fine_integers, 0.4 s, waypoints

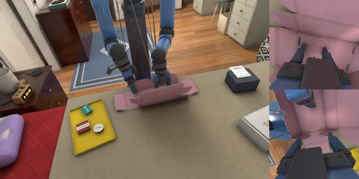R 520 -105 117, 7 21 -98, 100 3 8, 94. L 534 55 33, 29 1 -96, 5 -100 0, 60. Base. Camera 1227 -103 716, -75 0 -66, 12 98 -14
51983,-10503,11653,-20959,-21873,-3053,9362,53372,5480,3307,-30991,-853,-4680,6015,0,0,0

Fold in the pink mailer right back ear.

52607,-10478,10781,-20777,-21799,-2718,9362,53256,5688,1303,-31090,-728,-4489,6041,-2,-1,1
